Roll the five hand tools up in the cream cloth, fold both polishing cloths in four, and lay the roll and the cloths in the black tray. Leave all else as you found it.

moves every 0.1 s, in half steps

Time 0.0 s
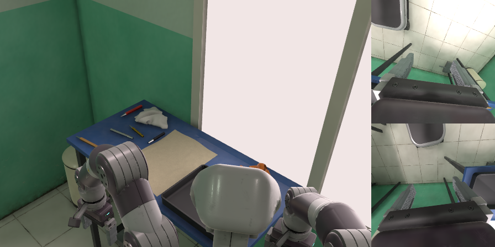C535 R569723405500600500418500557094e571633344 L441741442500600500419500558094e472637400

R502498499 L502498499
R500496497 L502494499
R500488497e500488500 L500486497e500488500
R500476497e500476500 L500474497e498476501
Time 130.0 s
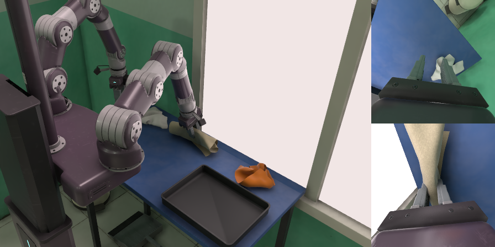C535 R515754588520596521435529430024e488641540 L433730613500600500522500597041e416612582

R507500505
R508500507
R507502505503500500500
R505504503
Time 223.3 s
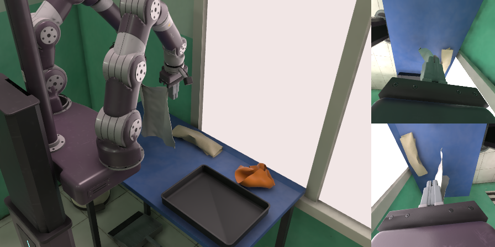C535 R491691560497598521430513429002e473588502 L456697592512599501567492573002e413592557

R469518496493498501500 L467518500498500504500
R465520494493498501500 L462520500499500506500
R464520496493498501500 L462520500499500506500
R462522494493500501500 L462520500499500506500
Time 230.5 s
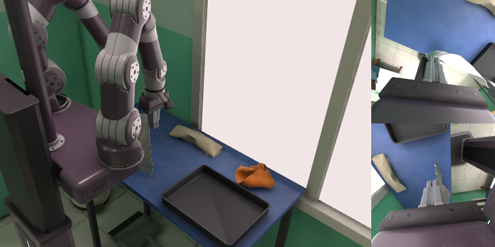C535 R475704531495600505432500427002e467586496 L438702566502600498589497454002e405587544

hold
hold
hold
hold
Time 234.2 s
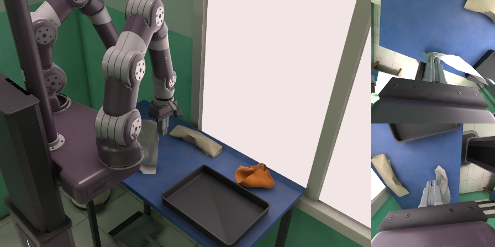C535 R483717538495600504432500427002e475595509 L444713575502600497588496453002e415594554

R527522527 L527520527
R527522527 L527518527
R527524527 L527520527
R527524527 L527522527
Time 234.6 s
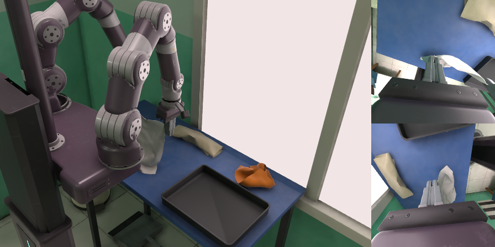C535 R489721544495600504432500427002e480601515 L449717581502600497588496453002e421599560

R527524527 L525522526
R525524526 L524522527
R525524526 L524522527
R525524526 L525522526
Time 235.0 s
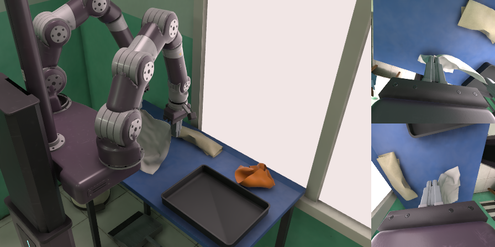C535 R495728551495600504432500427002e484608520 L456723588502600497588496453002e426605565

R525524526 L527524527
R525526526 L527524527
R525526526 L525524526
R525526526 L524522524
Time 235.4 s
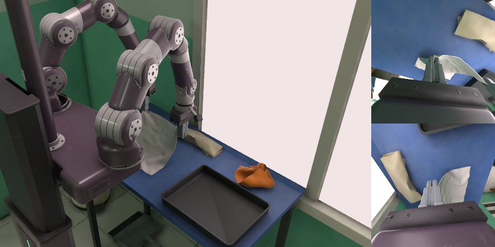C535 R501734557495600504432500427002e488615525 L462729594502600497588496453002e431612570

R525524526 L525522526
R525524526 L525524526
R525526526 L524524527
R524526524 L523522526
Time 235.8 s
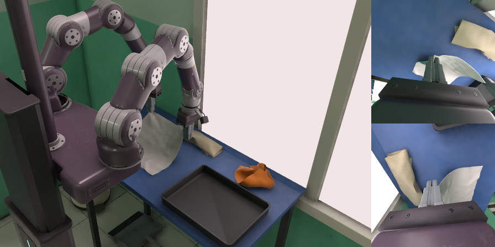C535 R507740563495600504432499427002e492622528 L468734600502600497588496453002e435619575

R523522523 L523520523
R516514518 L516514518
R510508510 L510508510
R504504505
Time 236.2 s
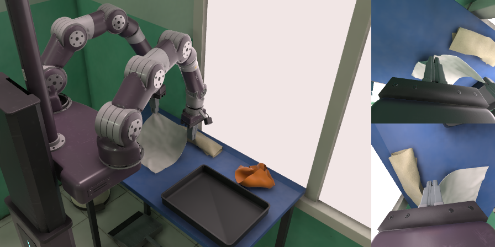C535 R510743567495600504432500427002e494628530 L471737604502600497588496453002e438624577

L500500500
hold
L499498498
hold
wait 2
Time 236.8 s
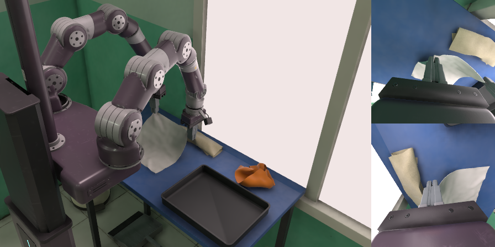C535 R510743567495600505432500427002e494628531 L471737604503600497588496453002e438624577

R494498492 L495500494
R489500486 L490500490
R479502476498498497500 L481502482
R471504469496494495500 L473506475
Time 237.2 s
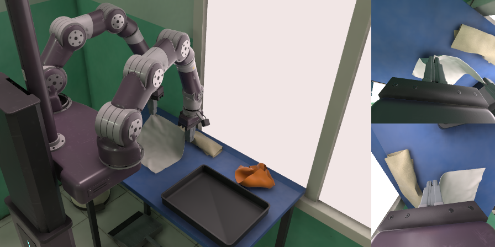C535 R507744563497600504433500426002e493627530 L468738601503600497588496453002e437623577

R466504466496494495500 L471506472
R465506462495494497500 L471506472
R466506463496494498500 L471510472501500502500
R464510464498496497500 L468512472
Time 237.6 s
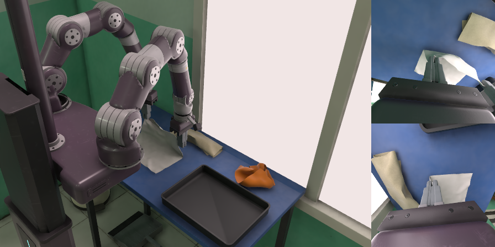C535 R500746556499600501436500423002e489625530 L462740595502600498588497453002e436622575

R464510464 L469512471
R464512464 L468514469
R464514464 L468516469
R466516466498500501500 L468516472
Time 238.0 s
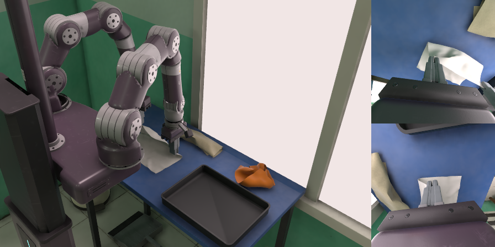C535 R493748549500600501436501423002e485625531 L456743590503600498588497453002e434621574

R467516467 L468520472
R467518467 L471524472
R467522467 L471528472
R469524471 L472530474
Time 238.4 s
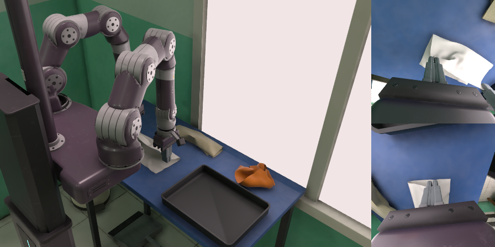C535 R485754542500600500436500423002e482627532 L449750584502600498588497453002e434624573

R472526474 L475532474
R473526475 L475534474
R476526476 L477536477
R480524478 L481534482
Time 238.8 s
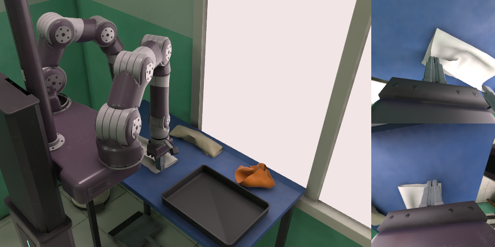C535 R480759537500600500436500423002e479633533 L444757579502600498588497453002e430632569

R486518485 L486526485
R493512491 L493514491
R496506495 L496506495
Re481506446
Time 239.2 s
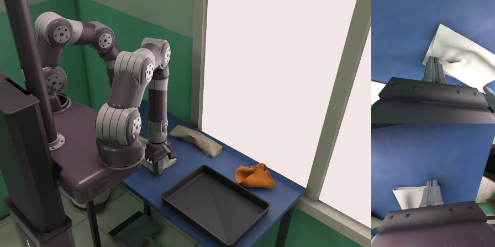C535 R478762535500600500436500423002e478636534 L442761577502600498588497453002e427636567

Re481504446
Re481502446
Re481502446
Re481502446
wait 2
L502494499e493498495
Re500500500 L504490502e490498490
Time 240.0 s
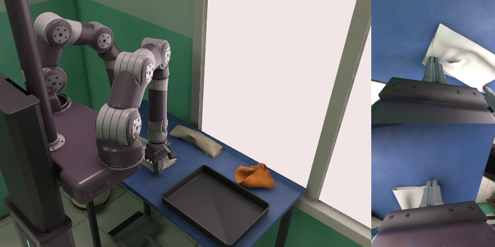C535 R478763535500600500436500423002e478636534 L442761578502600498588497453002e427636567

L508484507e492492493
L512478509e496486498
L516476510e500484500
L517476512e500484500
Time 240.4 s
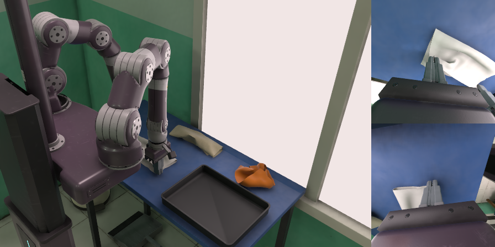C535 R478762535500600500436500423002e478636534 L445756580502600498588497453002e426634566

L520478512
L521482514
L514498512
L506512508
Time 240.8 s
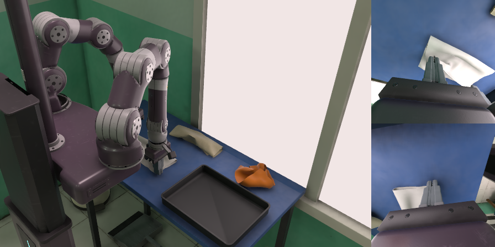C535 R478762535500600500436500423002e478636534 L449755583502600498588497453002e427633566

L496520498
L488524491
L484524490
L486520488
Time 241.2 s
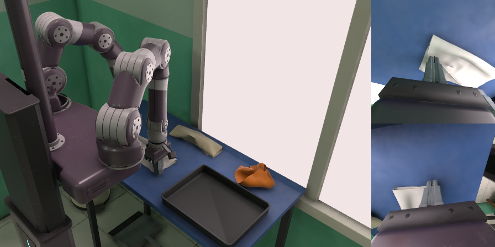C535 R478762535500600500436500423002e478636534 L447760582502600498588497453002e427637567

L487514490
L491508492
hold
hold
L499500498
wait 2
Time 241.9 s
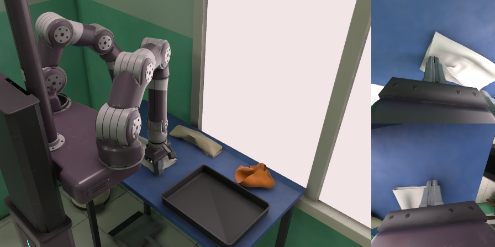C535 R478762535500600500436500423002e478636534 L445762581502600498588497453002e427638567

R502494499 L500494500
R503486500 L504484502
R507478505502498499500 L509472505
R510470510 L513462510
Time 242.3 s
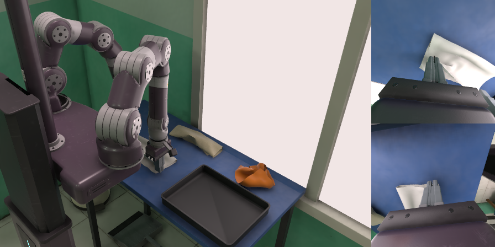C535 R479759536500600501437500422002e478633534 L447758582502600498588497453002e427636567

R514466512 L517458515
R518466516 L519458518
R523470523 L522462518
R528472526 L523468520499500498500
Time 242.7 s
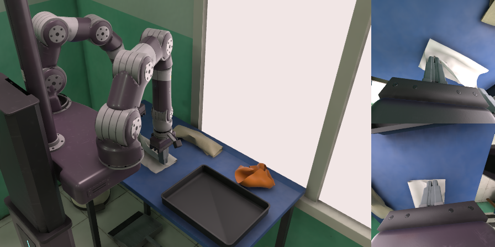C535 R484752541500600501437501422002e480627531 L451749586503600498588497453002e426630566

R532474528 L526472523
R531476529500498500500 L527474525
R532480531 L526478523
R535482531 L526482523
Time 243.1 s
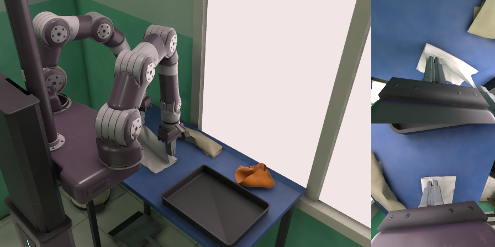C535 R491747547500600500438500422002e483624530 L457744591503600497588496453002e427628568

R535488531 L528488526
R535492531 L529494528
R534496534 L529500528
R534500534 L529504528
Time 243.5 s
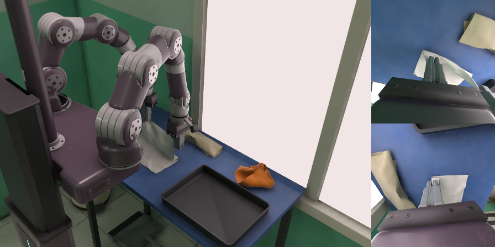C535 R499746555500600500438500422002e487625530 L464744598503600497588496453002e430630571

R533502533 L528506526
R531502529 L527506525
R523500520 L519504518
R514498512 L511502511
